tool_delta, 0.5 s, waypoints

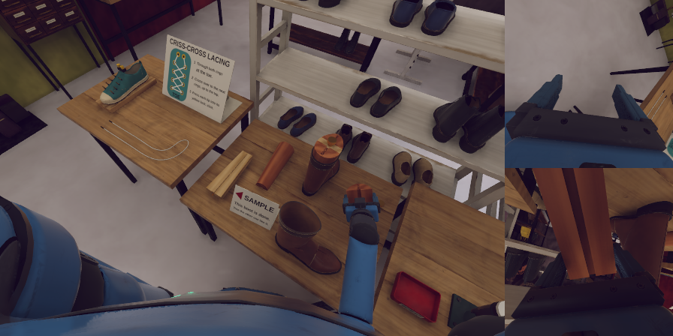R 398 768 377, 36 51 78, -90 42 14, 84. L -614 683 191, -53 82 23, -14 -35 93, 94. Base. Head 8 56. Camera 967, 0 83 55, 100 0 0

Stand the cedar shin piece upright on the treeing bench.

R513460440551475541492 L500500500
